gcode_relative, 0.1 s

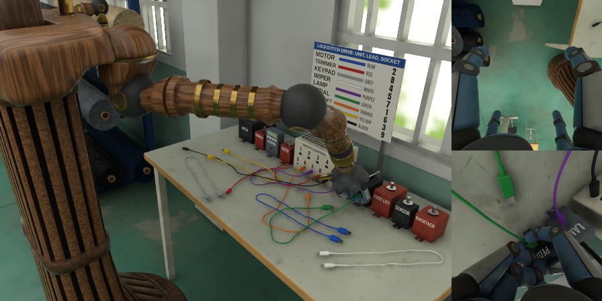R 754 -545 841, 46 -3 -89, 89 -6 46, 0, tips 0 33 125, 14 -5 167, 0 -29 68, -14 -4 167. L 399 649 1162, 0 0 -100, 67 -74 0, 195, tips 0 110 179, 110 0 179, 0 -110 179, -110 0 179. Base. Camera -351 -1149 1640, 57 69 -45, 77 -64 -2

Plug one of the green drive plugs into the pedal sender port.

T1 G91 G1 X1.5 Y-0.1 Z-0.1
